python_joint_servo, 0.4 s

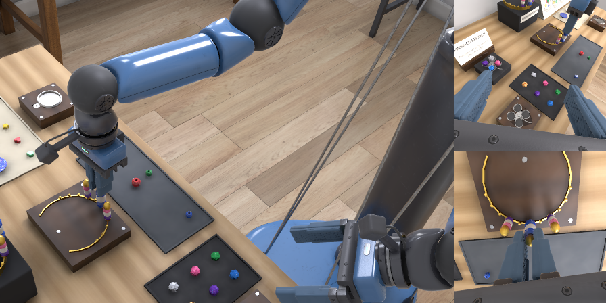R joints -5 35 58 0 -93 168, 633 -164 86, 0 0 -100, 29 -96 0, 11. L joints 22 -6 120 53 -87 121, 492 190 222, 57 -63 -53, -74 -67 0, 94. Torso joints 747. Base. Camera 858 444 861, -44 -54 -72, -84 53 12
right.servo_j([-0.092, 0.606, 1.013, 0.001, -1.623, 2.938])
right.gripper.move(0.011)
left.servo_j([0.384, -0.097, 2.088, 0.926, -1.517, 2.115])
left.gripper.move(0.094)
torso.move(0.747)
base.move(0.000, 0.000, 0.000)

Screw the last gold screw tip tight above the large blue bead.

right.servo_j([-0.092, 0.606, 1.013, 0.001, -1.622, 2.939])
right.gripper.move(0.026)
